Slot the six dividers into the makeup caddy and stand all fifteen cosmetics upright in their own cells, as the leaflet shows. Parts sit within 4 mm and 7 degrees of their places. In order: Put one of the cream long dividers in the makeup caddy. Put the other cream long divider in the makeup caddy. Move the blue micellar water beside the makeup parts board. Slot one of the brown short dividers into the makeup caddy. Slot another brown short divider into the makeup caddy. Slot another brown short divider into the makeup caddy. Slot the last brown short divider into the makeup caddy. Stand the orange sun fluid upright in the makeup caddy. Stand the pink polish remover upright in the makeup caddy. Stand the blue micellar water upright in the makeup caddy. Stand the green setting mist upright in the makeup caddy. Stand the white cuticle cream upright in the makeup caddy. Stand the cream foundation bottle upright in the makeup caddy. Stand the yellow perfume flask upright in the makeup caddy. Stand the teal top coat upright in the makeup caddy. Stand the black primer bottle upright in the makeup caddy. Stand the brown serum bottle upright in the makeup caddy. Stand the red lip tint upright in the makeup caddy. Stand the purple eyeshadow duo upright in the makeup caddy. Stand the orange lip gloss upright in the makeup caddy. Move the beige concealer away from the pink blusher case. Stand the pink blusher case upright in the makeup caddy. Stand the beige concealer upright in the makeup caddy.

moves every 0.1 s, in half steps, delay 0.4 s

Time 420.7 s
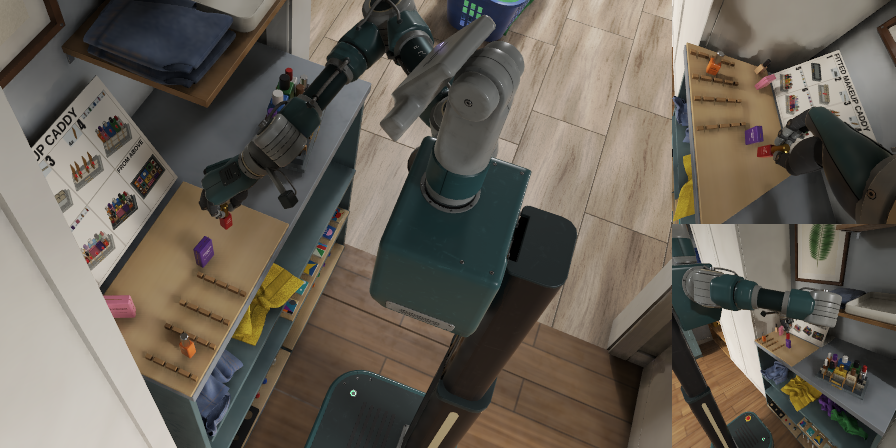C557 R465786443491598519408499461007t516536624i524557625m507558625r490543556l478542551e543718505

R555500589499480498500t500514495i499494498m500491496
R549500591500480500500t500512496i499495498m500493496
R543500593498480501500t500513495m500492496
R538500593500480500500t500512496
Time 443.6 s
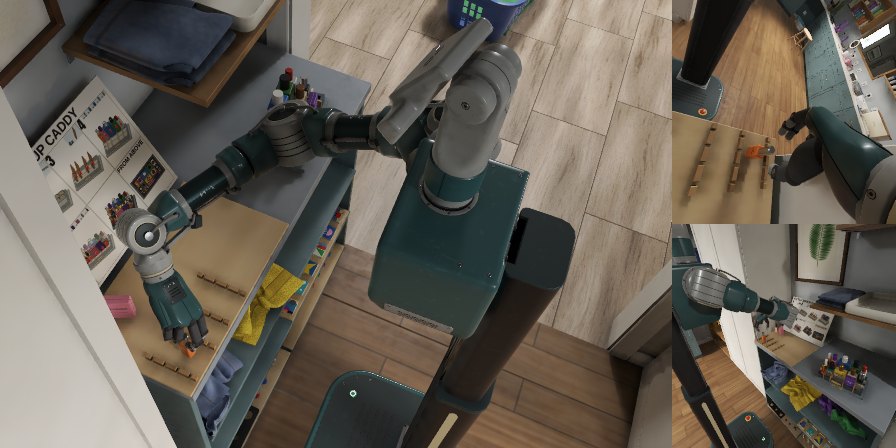C557 R446802384486598486570500428048t515515625i524578625m507578625r490541566l479540559e495745455

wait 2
R502500499t500506500i500495500m500494500
R502502499t500512500i500489500m500489500
R503508498500498500500t500505499i500498500m500498500
R506514498500496500500t501518496i499492499m500492498r500500498l500500498
R505522496500496500500t500502500i500497500m500496500r500499500l500499500
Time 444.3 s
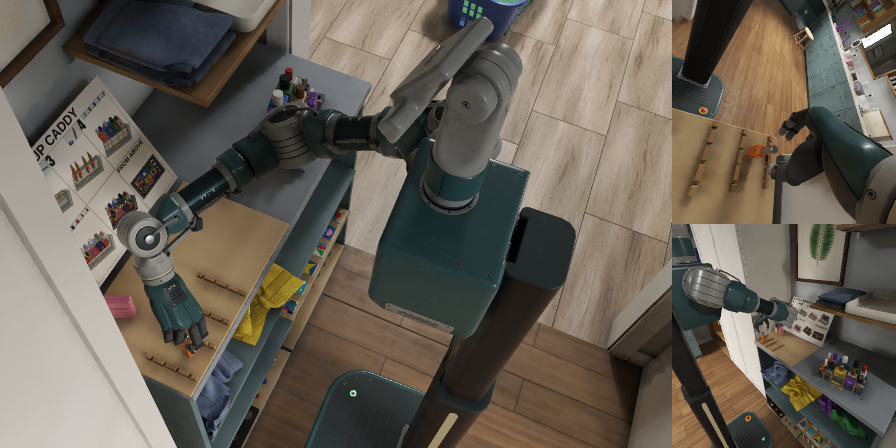C557 R446804383485598486570500428048t515515625i524578625m507578625r490541566l479540559e495746455

R503526498t500501500m500496500
R500518497t500498501
Rt501516495i499492498m499492497r500501498l501501499
Rt500500501i500499500m500499500r500501500l500500501
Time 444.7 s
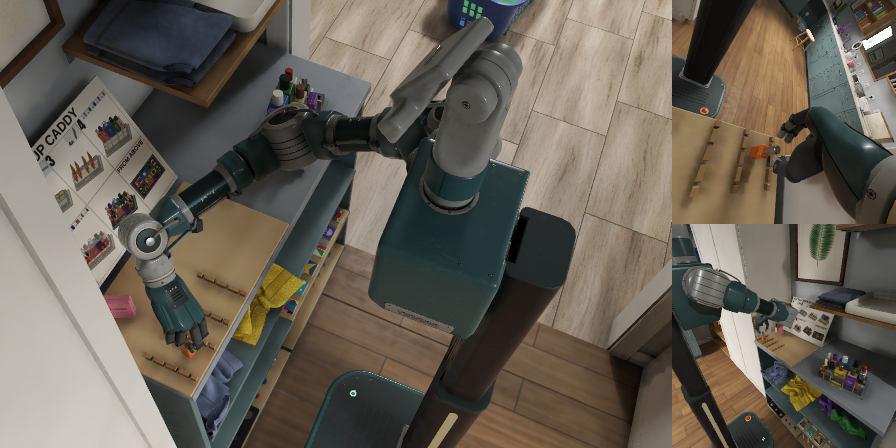C557 R446806383486598486571500430022t516531623i523568625m507568624r490541565l478539558e496747454

Rt500506499i500496499m500496499r500500499l500501500
Rt499490503i501503501m500504502r500500501l500500501
Rt499498501i500500501m500499501
Rt499501501i500498501m500497501
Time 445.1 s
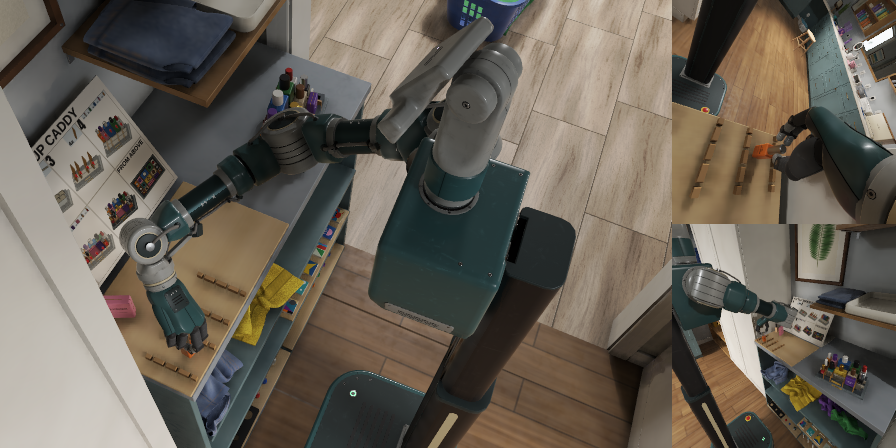C557 R446809383486598486571500430014t516535622i523564624m506564624r490540565l479539559e496748453

Ri500496500
Rt500505500i500494500m500495500
Rt500505500i500495500m500495500
Ri500495500m500495500
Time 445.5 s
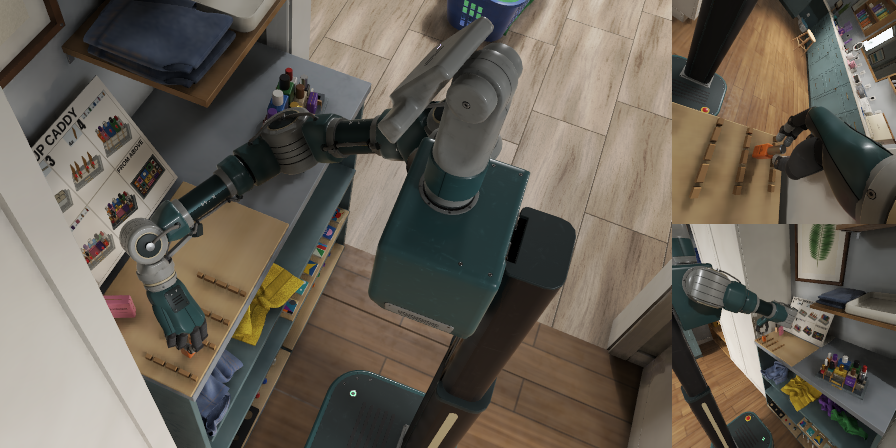C557 R446809383486598486571500430020t515530624i524565625m506564625r490540566l479539559e496748453

Rt500501500i500498500m500499500
Rt501507497i499497498m500498498l500500499
R503498498t502514495i499495498m500495497r500500497l500500497
R503490498t502519493i498492497m499492496l501500497
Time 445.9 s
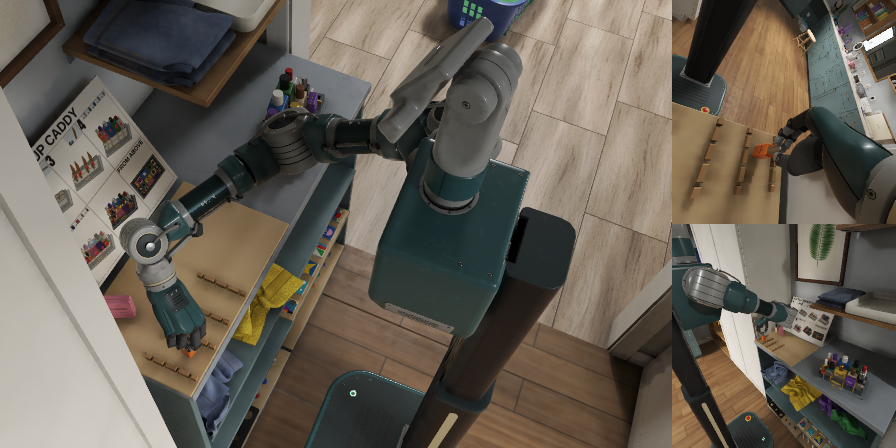C557 R446809383486598486571500430010t515534625i524559626m506559626r490541566l479539559e496748453

R502484499t502516494
R502480499i498491497r500500497l501501498
R502480499l500500498
R500484497r499500497l500500498
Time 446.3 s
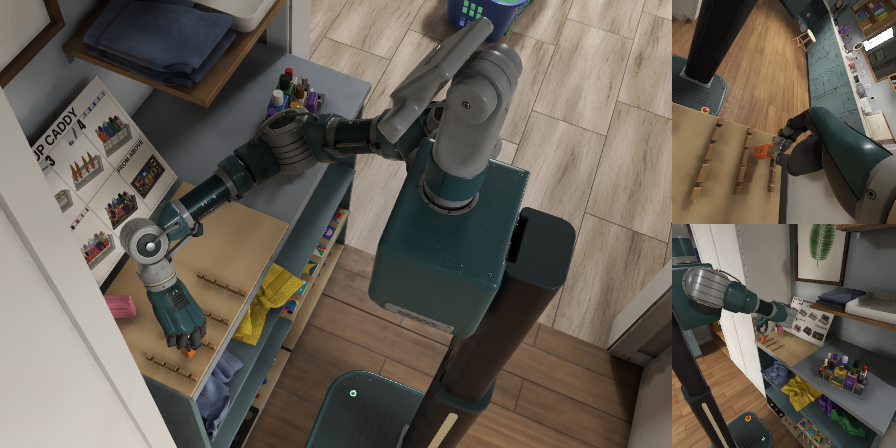C557 R447808383486598486572500430007t515537624i524559625m506558625r490541564l479539557e496747454

Rr499500497l500500498
hold
Rt501515495r500501497l500501498
R502498499
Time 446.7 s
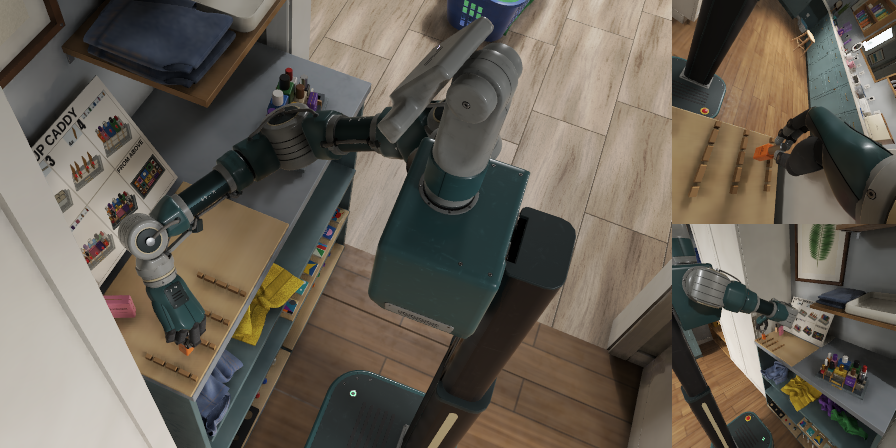C557 R446805384485598486571500430007t515537624i524559625m505558625r491540561l479540555e496746455

R503484500
R504466502r500501499l500501499
R510446510500504500500
R519434523500506500500
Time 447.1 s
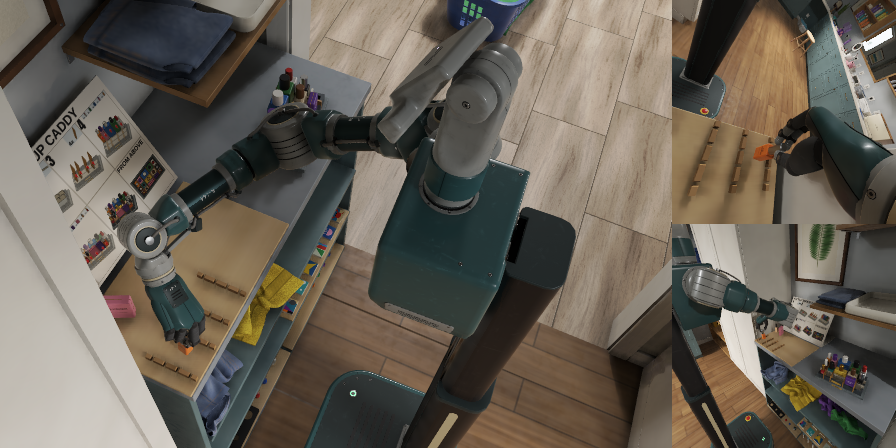C557 R446804383486598486571500430007t515537624i524559625m505558625r490541558l478540553e495746455

R534430547500510500500r500501499l500501499
R548436566500516500500
R556454581500520500500
R559470588499520498500
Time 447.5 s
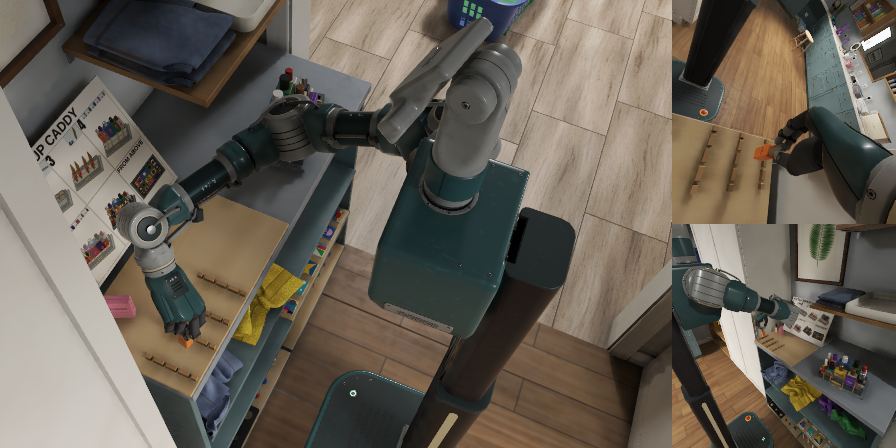C557 R447796385485598486570500429007t515537624i524559625m505558625r490542557l478541552e495744458

R560484590500522497500
R560490590502522499500
R559496591500522500500
R557500592499522498500
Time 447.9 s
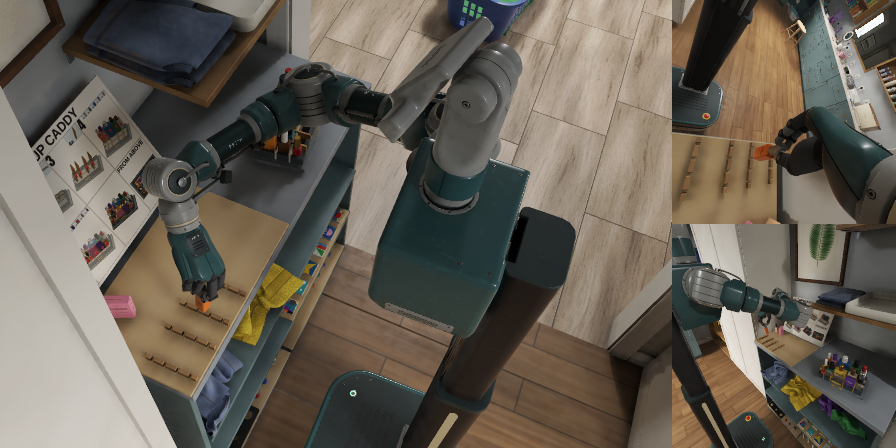C557 R457784400483598487561501421007t515537624i524559625m505558625r490542556l478542551e505739474

R555502593500522497500
R555500593502522499500
R553500593500522500500
R549500595500522500500
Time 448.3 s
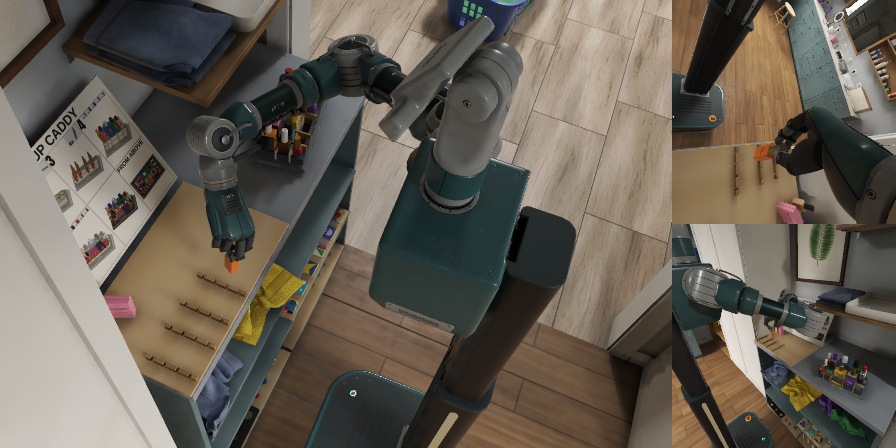C557 R469783420481598490548500412007t515537624i524559625m505558625r490542556l478542551e524737491

R548500596502522499500
R546498598502522499500
R543500600502522499500
R541500601500522500500
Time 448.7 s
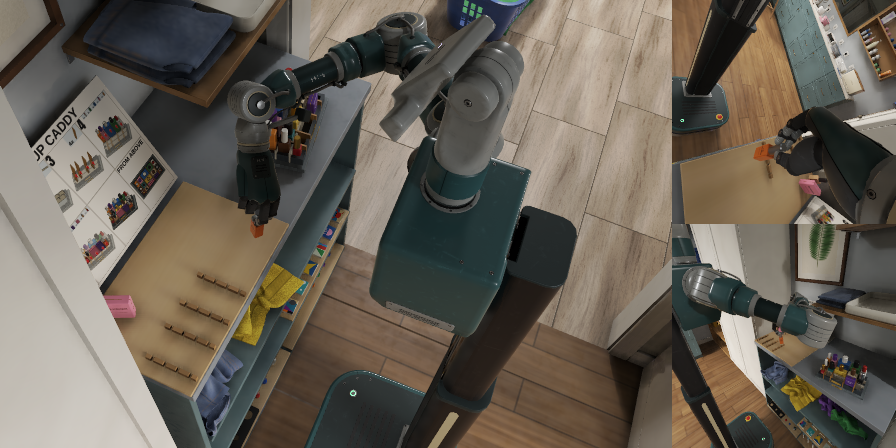C557 R480783440480598493533500406007t515537624i524559625m505558625r490542556l478542551e546731502

R538500601500522500500
R537498602500522500500
R532498603502522499500
R531500604502522499500
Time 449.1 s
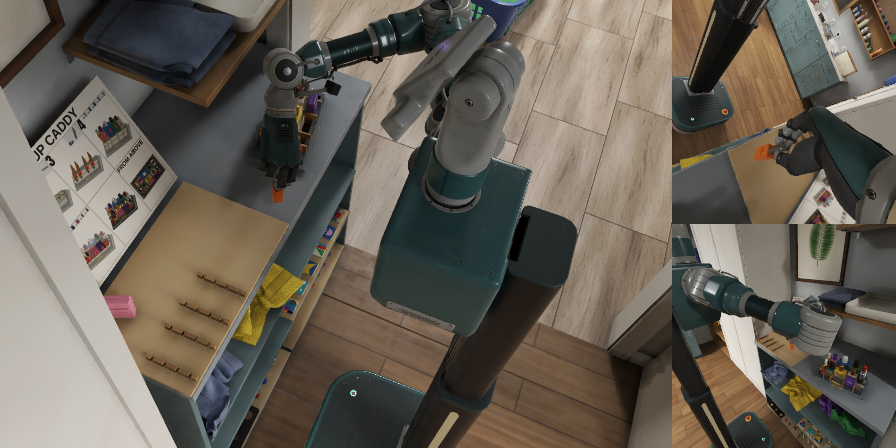C557 R489783462480598497517500402006t515537624i524559625m505558625r490542556l478542551e566722506

R531500604502522499500
R529498605500522500500t500514495
R526498604500522500500
R524498604502522499500
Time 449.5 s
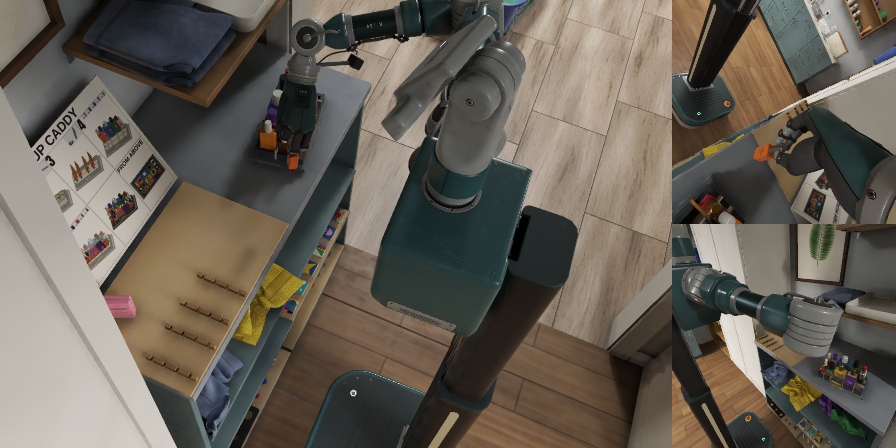C557 R497783484480598500501500400006t515537624i524559625m505558625r490542556l478542551e579714506

R522498605503522500500
R520498606503522500500
R519500605502522499500
R518500606502522499500
